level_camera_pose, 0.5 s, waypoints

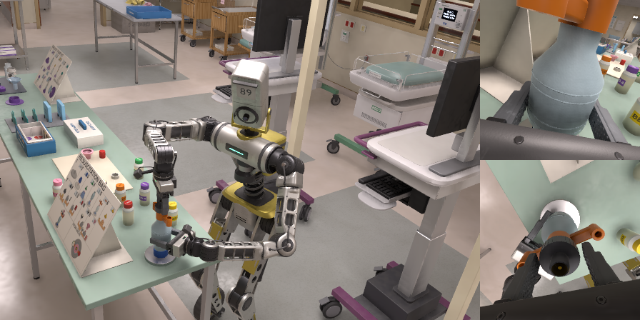R -184 935 1382, 0 100 0, -38 0 92, 59. L -190 1065 1385, -89 9 45, 45 0 89, 70. Base. Camera 1159, 5 46 88, 100 -10 0
R454734596500600500462500592059 L452766596411509545545500589070 B500500500

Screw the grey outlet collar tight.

R454734596500600500401500514059 L452766596411509545545500589060
